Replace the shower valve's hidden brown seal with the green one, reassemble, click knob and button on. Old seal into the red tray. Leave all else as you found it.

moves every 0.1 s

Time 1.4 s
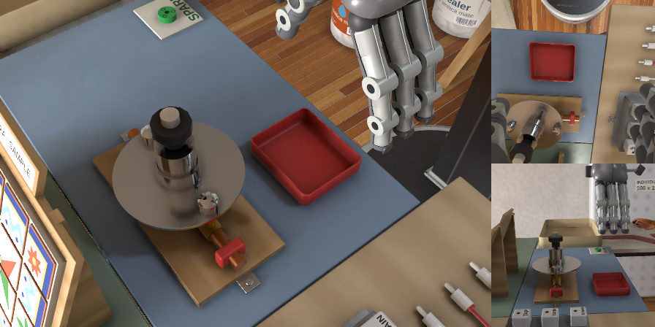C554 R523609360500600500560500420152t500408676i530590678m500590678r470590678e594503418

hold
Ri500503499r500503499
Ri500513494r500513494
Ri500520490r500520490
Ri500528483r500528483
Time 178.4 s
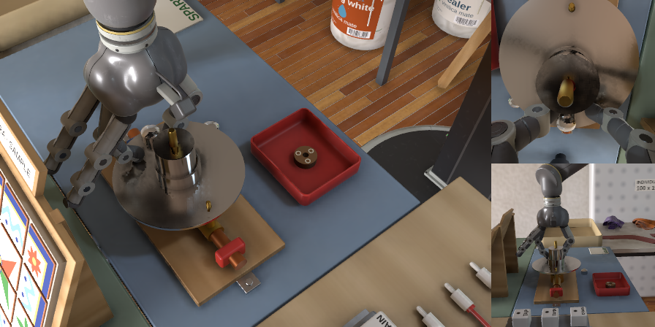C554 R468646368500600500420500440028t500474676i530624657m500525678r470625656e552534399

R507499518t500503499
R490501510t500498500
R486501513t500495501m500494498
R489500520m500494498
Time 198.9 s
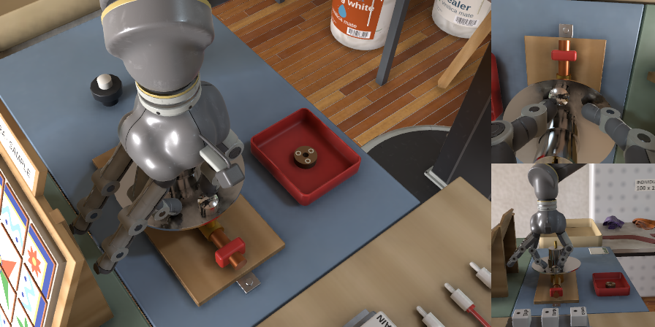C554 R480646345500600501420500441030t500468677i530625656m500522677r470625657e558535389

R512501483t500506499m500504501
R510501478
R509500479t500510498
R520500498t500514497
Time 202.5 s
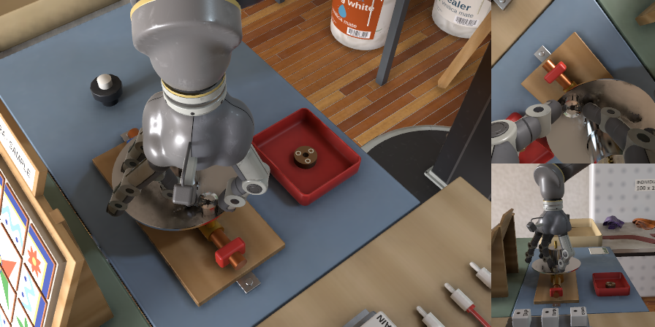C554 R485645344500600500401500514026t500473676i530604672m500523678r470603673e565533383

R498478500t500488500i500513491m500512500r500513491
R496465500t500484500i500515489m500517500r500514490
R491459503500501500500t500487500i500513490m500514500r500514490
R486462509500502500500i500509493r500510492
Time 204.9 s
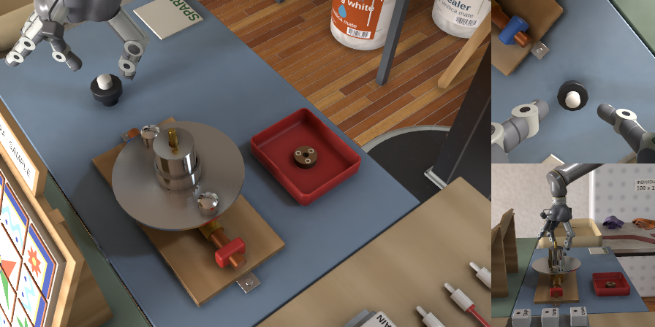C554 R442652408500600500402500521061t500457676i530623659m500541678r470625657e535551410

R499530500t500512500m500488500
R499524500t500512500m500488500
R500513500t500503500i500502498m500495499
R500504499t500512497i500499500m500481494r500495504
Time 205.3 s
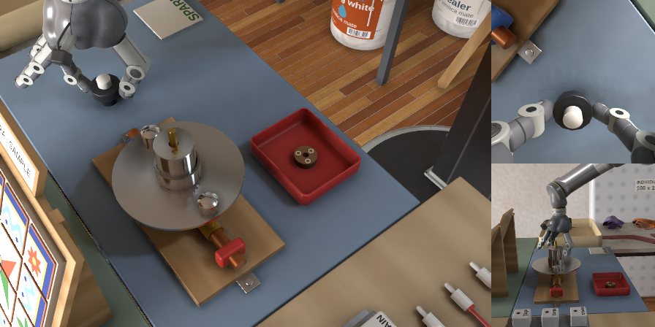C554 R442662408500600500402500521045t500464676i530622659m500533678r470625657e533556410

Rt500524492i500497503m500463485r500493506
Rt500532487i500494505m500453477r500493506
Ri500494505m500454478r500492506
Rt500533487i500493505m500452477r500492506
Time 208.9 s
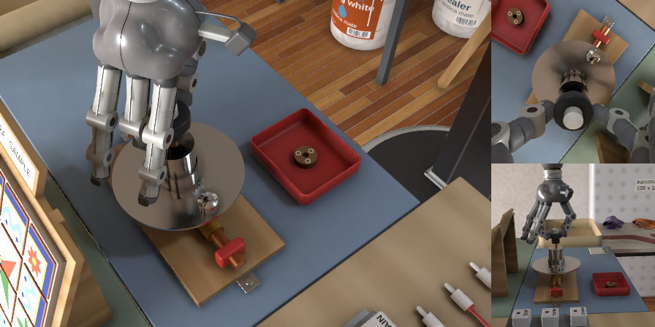C554 R475624358500600500460500408041t500467675i530603673m500531677r470599675e559526401

R501504500
R500504500
R500505500
R500505501
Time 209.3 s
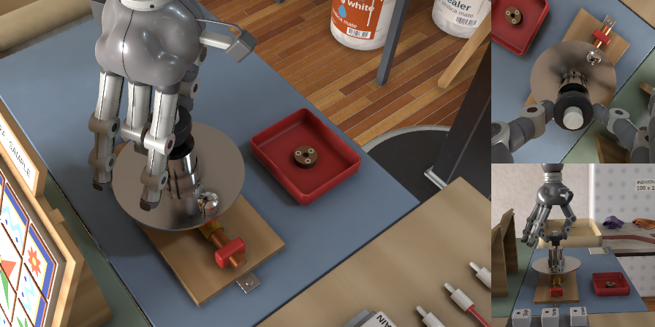C554 R475626358500600500460500408041t500467675i530603673m500531677r470599675e558527401

hold
hold
hold
R500502500
R500505500e501501496
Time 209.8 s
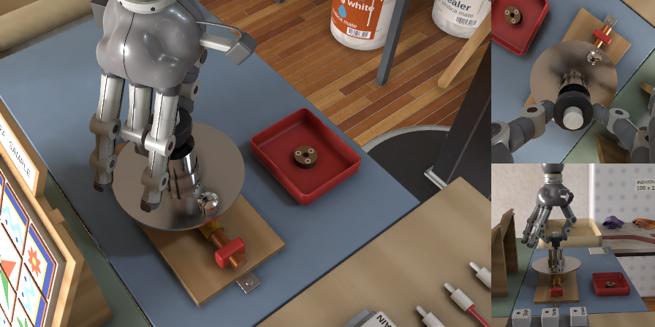C554 R475627358500600500460500408041t500467675i530603673m500531677r470599675e558527401

R500507500
R500509500
R500511500
R500513500
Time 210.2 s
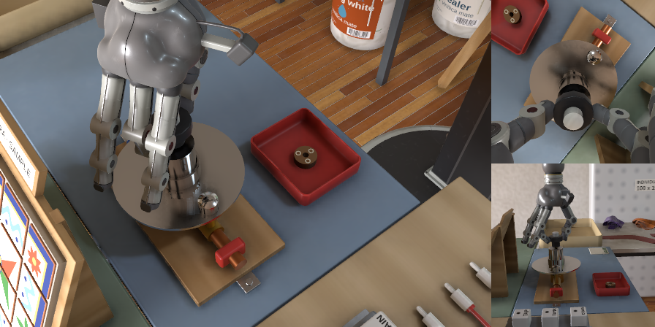C554 R475627358499600500460499408041t500467675i530603673m500531677r470599675e559527400

R500515499
R500516499
R500516500
hold
hold
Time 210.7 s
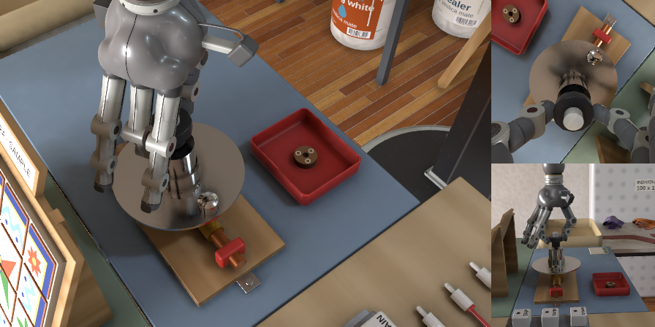C554 R475628358499600500460499408041t500467675i530603673m500531677r470599675e559527400

R500511500
R500507500
R500503500
R500500500
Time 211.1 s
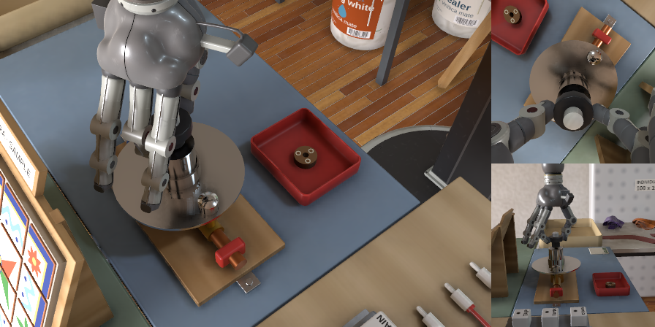C554 R475627358500600500460500408041t500467675i530603673m500531677r470599675e559527400

R500499500
R500498500
hold
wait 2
R500498500t500517495i500503499m500474491
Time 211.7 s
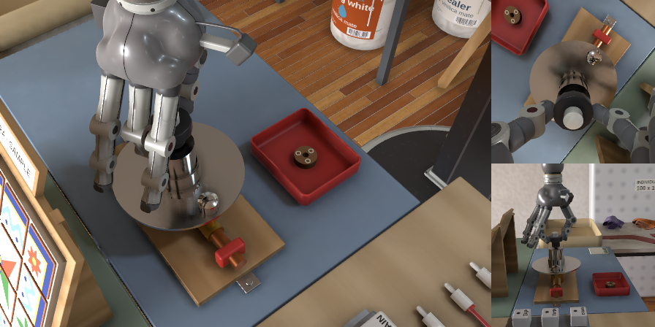C554 R475627358500600500460500408041t500467675i530603673m500531677r470599675e559527400

Rt500501500i500501500m500499500
Rt500499500m500501500
R500498500t500497500m500502500
Rt500497500m500502500
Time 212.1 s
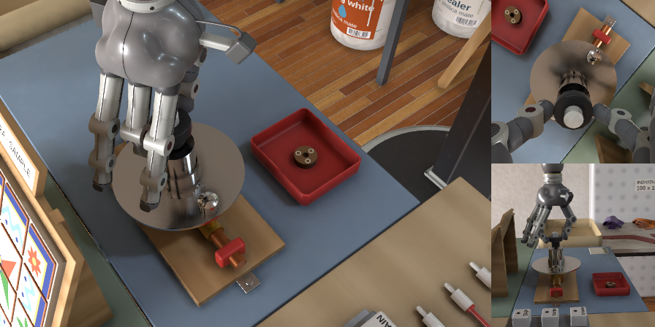C554 R475626358500600500460500408047t500464675i530603674m500534678r470599675e559527400

Rt500500499i500502499m500500499r500502499
R501497500t500491500i500510494m500508500r500511494
R501492500t500487500i500512492m500513500r500515491
R505482499t500488501i500515489r500512492
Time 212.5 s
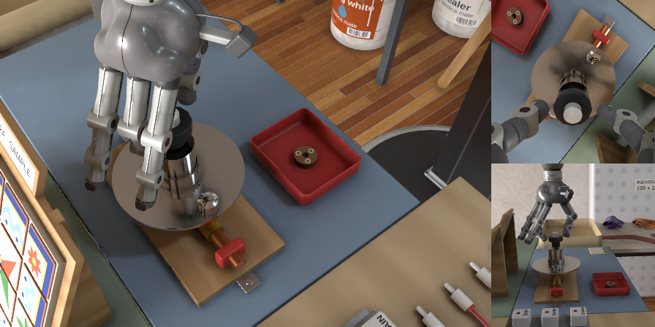C554 R475624358500600500460500408065t500455675i530612668m500543678r470611668e559526401

R510475498r500507495
R517475504i500506495r500505496
R522479513i500505495r500506496
R529481524i500505495r500511491
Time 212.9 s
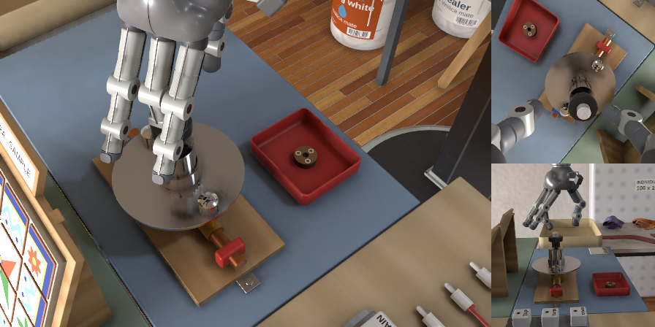C554 R483613361500600500460500408073t500451676i530620661m500547678r470616664e567519404

R535483531r500509492
R536484532
R532487529r500503497
R524491522r500505496
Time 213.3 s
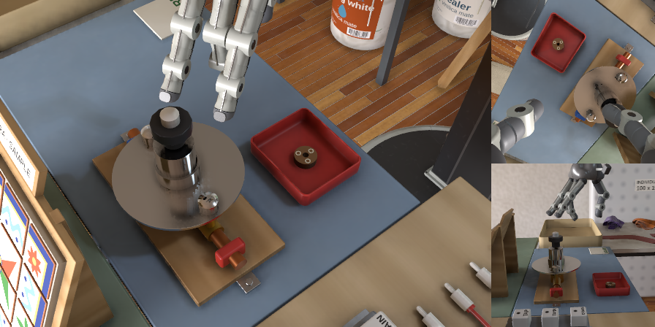C554 R498607375499600499460499408074t500450676i530624657m500547678r470621660e582508415

R516494514i500501500
R507497507r500503497
R502500502
hold
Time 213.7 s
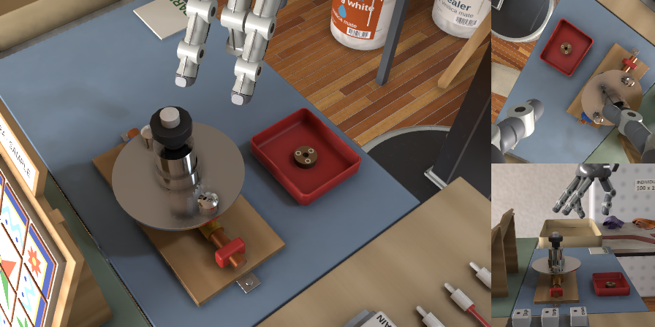C554 R501606377500600500460500408074t500450676i530625657m500547678r470625657e586506417

hold
hold
hold
hold
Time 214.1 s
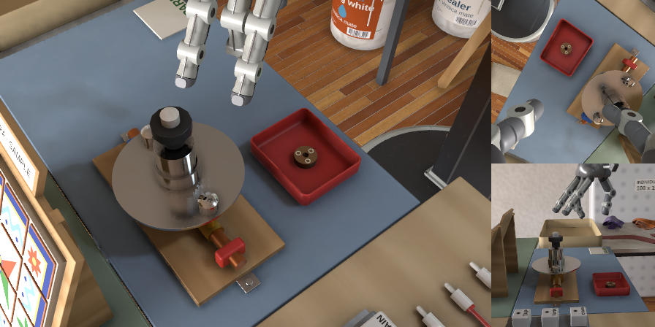C554 R501606377500600500460500408074t500450676i530625657m500547678r470625657e586506417

hold
hold
hold
hold
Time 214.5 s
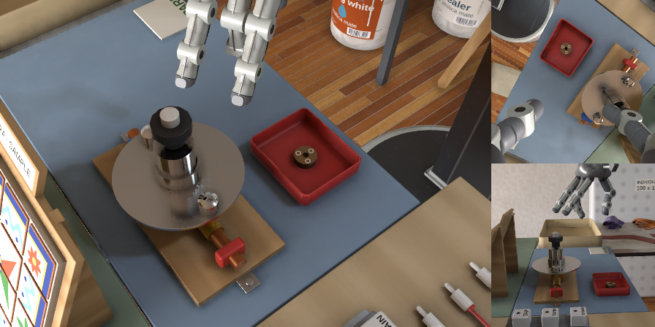C554 R501606377500600500460500408074t500450676i530625657m500547678r470625657e586506417

done
